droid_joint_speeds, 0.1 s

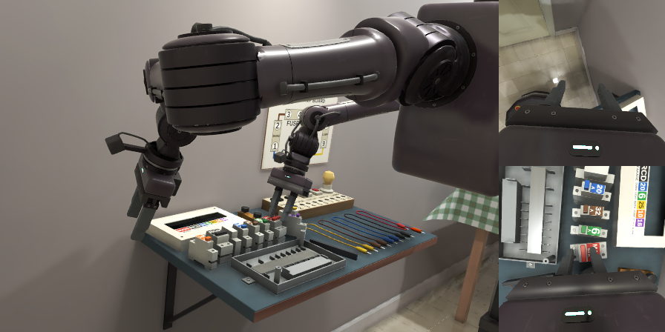R joints 78 31 -101 82 -57 7 -141, 511 -62 76, -3 36 -93, 98 18 4, 31. L joints 26 79 -33 114 -75 -27 4, 446 406 157, 30 14 -94, 90 -36 23, 63. Torso joints 793. Base. Camera -228 791 458, 70 -68 -22, -67 -73 12

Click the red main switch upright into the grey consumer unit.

[0.05, 0.03, 0.03, 0.07, -0.05, 0.01, 0.04, 0.73, 0.00, 0.00, 0.00, 0.00, 0.00, 0.00, 0.00, 0.43, 0.000, 0.000, 0.000, 0.00]
